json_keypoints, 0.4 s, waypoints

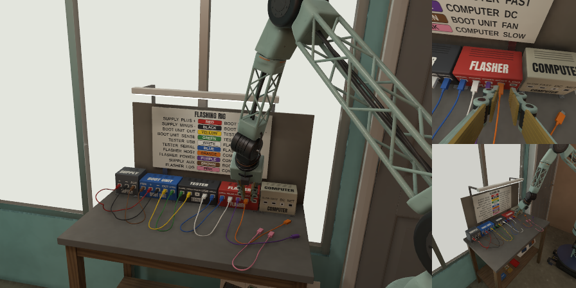R 461 -724 99, -1 -57 -82, -100 4 -1, 26. Camera 386 554 694, 16 -94 -28, -98 -18 4
{"arm": {"points": [462.5, -655.5, 197.7, 483.8, -725.2, 99.6, 437.9, -723.3, 99.0]}}

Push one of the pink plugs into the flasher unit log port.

{"arm": {"points": [426.2, -524.6, 187.9, 421.3, -596.7, 89.3, 378.8, -579.3, 89.5]}}
